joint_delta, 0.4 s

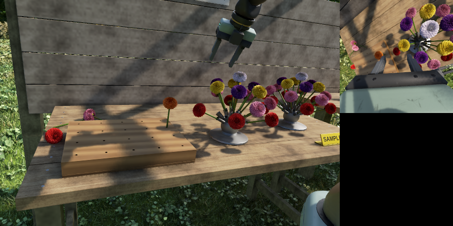R joints 21 -3 -5 109 -2 48 36, 464 -214 305, 39 -22 -89, -82 -52 -23, 60. Torso joints 421. Base. Camera 205 537 349, 49 -82 -30, -84 -53 8

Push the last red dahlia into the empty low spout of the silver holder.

R446538566506491417785500 B500500500
